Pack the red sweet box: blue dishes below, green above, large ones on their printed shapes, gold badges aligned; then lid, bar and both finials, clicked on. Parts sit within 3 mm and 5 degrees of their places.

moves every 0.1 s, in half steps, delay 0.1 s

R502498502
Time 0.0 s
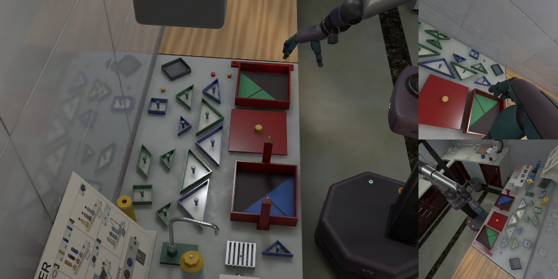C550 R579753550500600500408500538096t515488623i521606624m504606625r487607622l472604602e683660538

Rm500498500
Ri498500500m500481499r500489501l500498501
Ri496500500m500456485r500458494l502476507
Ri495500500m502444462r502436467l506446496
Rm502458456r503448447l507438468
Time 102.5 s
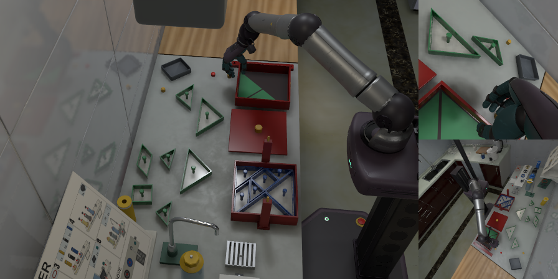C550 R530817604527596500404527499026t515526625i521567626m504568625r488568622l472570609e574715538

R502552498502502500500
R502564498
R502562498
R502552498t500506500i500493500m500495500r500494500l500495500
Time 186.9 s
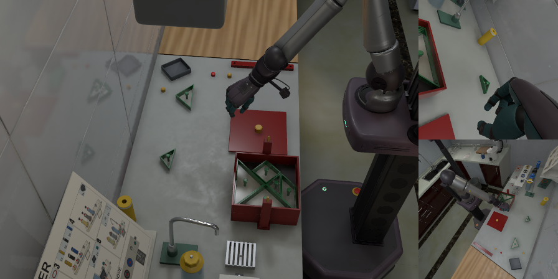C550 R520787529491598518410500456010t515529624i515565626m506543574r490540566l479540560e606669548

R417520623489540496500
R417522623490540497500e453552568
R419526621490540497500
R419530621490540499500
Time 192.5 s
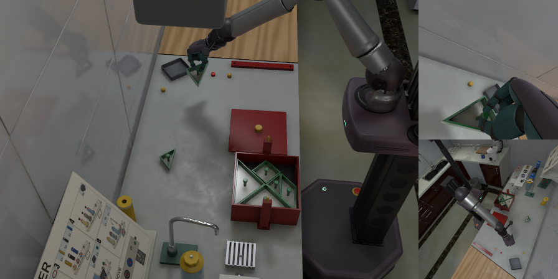C550 R495791588499600500419500559003t515534624i516559626m507545562r490543556l478542551e584685554

R577444499500552500500
R577448499500554500500e529454423
R576452497500554498500
R575456499500552498500
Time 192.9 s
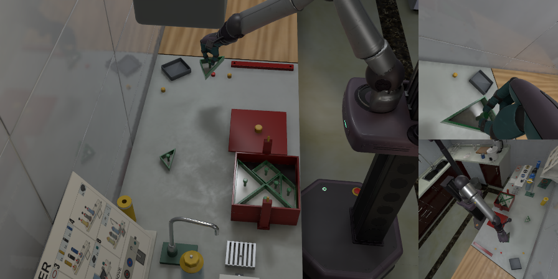C550 R507783588499600500439500579003t515534624i516559626m507545562r490543555l478542551e589677540

R575460499500552498500
R575462499500552498500
R576462497500552500500
R576464497500552500500
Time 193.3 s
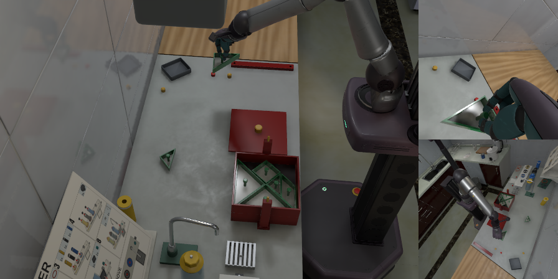C550 R516778588499600500460500592003t515534624i516559626m507545562r490543555l478542551e594672533

R577466499500552500500
R575468499500552498500
R575472499500552498500t503509497
R574474497500552498500
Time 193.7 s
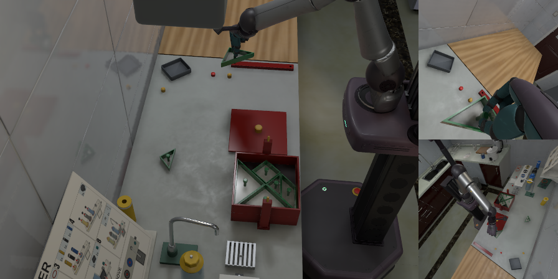C550 R528773587499600500487500599003t515534624i516559626m507545562r490543555l478542551e599669528

R576478497500552498500
R576478497500552498500
R577482499500552498500
R575486499500552500500
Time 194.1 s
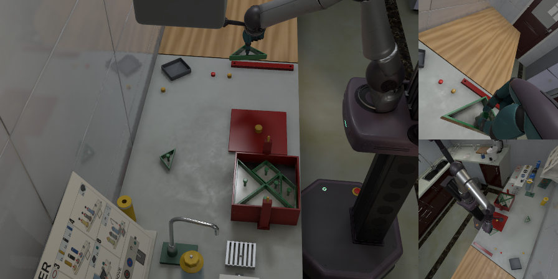C550 R541770587499600500518500598003t517534624i516559626m507545562r490543555l478542551e603667525

R575494499500552500500
R573502499500550500500t500509498
R570518498500548498500
R563530499500542498500
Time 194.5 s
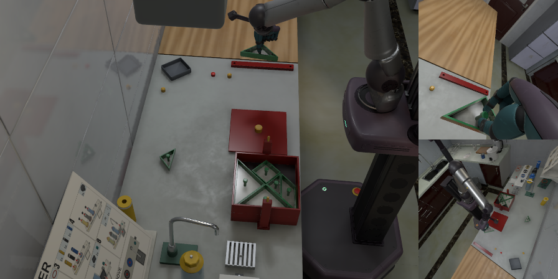C550 R552771586499600500544500590003t516534624i516559626m507545562r490543555l478542551e605666524

R546540499500532498500
R531542502500520500500
R516532502
R508518501500504500500
